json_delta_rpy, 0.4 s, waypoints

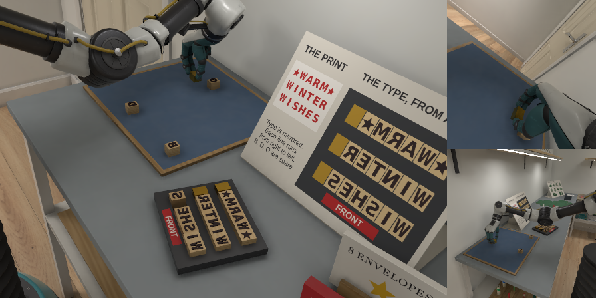R 519 -517 60, 0 0 -100, 71 70 0, 23, tips 15 28 124, 23 65 125, 6 65 125, -10 40 61, -21 39 56. Base. Camera -542 -767 635, 79 12 -60, 19 -98 6

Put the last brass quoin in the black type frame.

{"arm": {"position": {"x": -11.4, "y": -4.4, "z": 18.7}, "rotation": {"roll": -0.1, "pitch": 0.2, "yaw": -21.9}, "grip": 0.08, "thumb": {"thumb_x": 1.0, "thumb_y": 13.7, "thumb_z": -3.5}, "index": {"index_x": -0.6, "index_y": -6.2, "index_z": -1.6}, "middle": {"middle_x": -0.3, "middle_y": -6.8, "middle_z": -2.3}, "ring": {"ring_x": 0.0, "ring_y": 0.9, "ring_z": -3.6}, "little": {"little_x": 0.0, "little_y": 1.2, "little_z": -3.2}}}
